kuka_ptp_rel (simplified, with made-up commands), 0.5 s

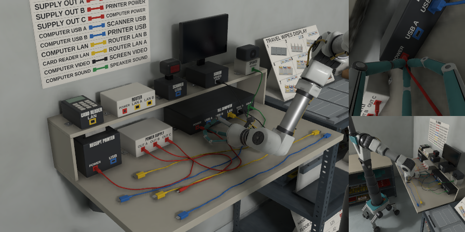R joints 46 67 -113 94 -37 -75 -33, 541 -524 885, 84 -49 -25, -21 12 -97, 3, tips 0 -9 199, 6 4 200, -6 4 200. Torso joints 482. Base. Camera 107 860 1621, 35 -84 -42, -93 -38 -1

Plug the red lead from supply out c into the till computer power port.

PTP_REL {A1 2.86, A2 5.66, A3 0.56, A4 9.95, A5 7.15, A6 7.09, A7 -8.11}
GRIP(0.0)
